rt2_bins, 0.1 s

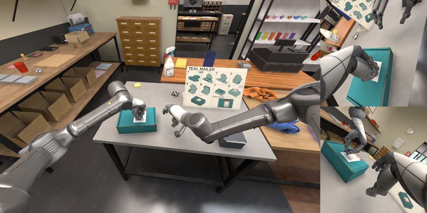R 613 -22 135, 36 23 -91, 77 48 42, 69, tips 12 9 134, 25 93 135, 6 94 136, -11 94 131. L 635 159 110, -13 12 -98, -72 67 18, 0, tips 18 -44 133, 26 -56 135, 6 -54 135, -11 -55 131. Base. Head 3 42. Camera 140 4 663, 73 4 -68, 5 -100 0

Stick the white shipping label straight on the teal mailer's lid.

0 128 128 128 128 128 128 86 128 128 128 128 128 128 128 128 128 128 128 128 124 142 135 128 128 128 255 130 117 122 126 134 125 128 132 126 128 128 128 128 128 128 128 128
